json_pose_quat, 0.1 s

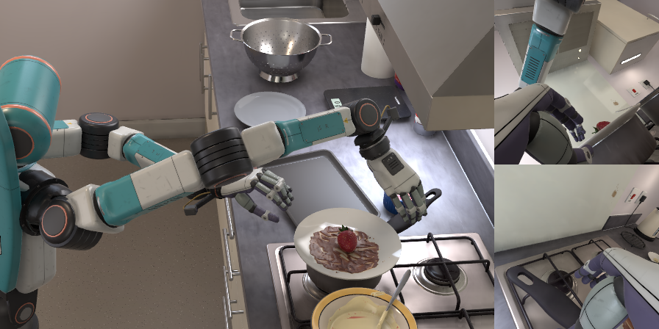R 580 -662 154, 27 -7 -96, -25 -97 0, 76, tips 15 2 122, 21 93 122, 4 93 123, -12 94 120, -28 93 103. L 399 -459 134, 16 -89 -44, -8 43 -90, 31, tips 15 -25 122, 21 -71 123, 4 -71 123, -12 -71 120, -28 -74 108. Camera -716 -1235 1243, 64 49 -59, 63 -78 3
{"right": {"position": [0.580, -0.662, 0.154], "rotation": [0.017, 0.982, -0.127, 0.140], "gripper": 0.076, "thumb": [0.015, 0.002, 0.122], "index": [0.021, 0.093, 0.122], "middle": [0.004, 0.093, 0.123], "ring": [-0.012, 0.094, 0.120], "little": [-0.028, 0.093, 0.103]}, "left": {"position": [0.399, -0.459, 0.134], "rotation": [0.048, -0.075, 0.844, -0.529], "gripper": 0.031, "thumb": [0.015, -0.025, 0.122], "index": [0.021, -0.071, 0.123], "middle": [0.004, -0.071, 0.123], "ring": [-0.012, -0.071, 0.120], "little": [-0.028, -0.074, 0.108]}}

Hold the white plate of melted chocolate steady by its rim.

{"right": {"position": [0.582, -0.662, 0.148], "rotation": [0.017, 0.982, -0.128, 0.140], "gripper": 0.073, "thumb": [0.015, 0.004, 0.122], "index": [0.021, 0.090, 0.123], "middle": [0.004, 0.090, 0.123], "ring": [-0.012, 0.091, 0.120], "little": [-0.028, 0.090, 0.104]}, "left": {"rotation": [0.047, -0.075, 0.844, -0.529], "gripper": 0.032, "thumb": [0.015, -0.024, 0.122], "middle": [0.004, -0.072, 0.123], "little": [-0.028, -0.074, 0.107]}}
